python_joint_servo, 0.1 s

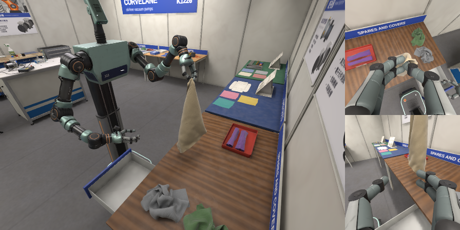R joints -13 29 94 110 -59 -4, 452 -192 1075, 46 87 -21, 89 -46 0, 59, tips 0 -39 146, 12 37 147, -12 38 146. L joints 59 -11 85 8 -108 80, 694 92 1397, 54 -30 -78, -40 -91 8, 0, tips 0 7 145, 12 -3 146, -12 -1 144. Torso joints 934. Base. Camera 1075 -698 1716, -46 70 -55, 84 54 -2
right.servo_j([-0.231, 0.501, 1.649, 1.919, -1.029, -0.073])
right.gripper.move(0.059)
right.move_thumb(0.000, -0.039, 0.146)
right.move_index(0.012, 0.037, 0.147)
right.move_middle(-0.012, 0.038, 0.146)
left.servo_j([1.022, -0.197, 1.488, 0.135, -1.885, 1.404])
left.gripper.move(0.000)
left.move_thumb(0.000, 0.007, 0.145)
left.move_index(0.012, -0.003, 0.146)
left.move_middle(-0.012, -0.001, 0.144)
torso.move(0.934)
base.move(0.000, 0.000, 0.000)

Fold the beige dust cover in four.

right.move_index(0.012, 0.038, 0.147)
left.servo_j([0.996, -0.158, 1.523, 0.219, -1.858, 1.359])
left.move_thumb(0.000, -0.018, 0.129)
left.move_index(0.012, 0.017, 0.135)
left.move_middle(-0.012, 0.015, 0.136)
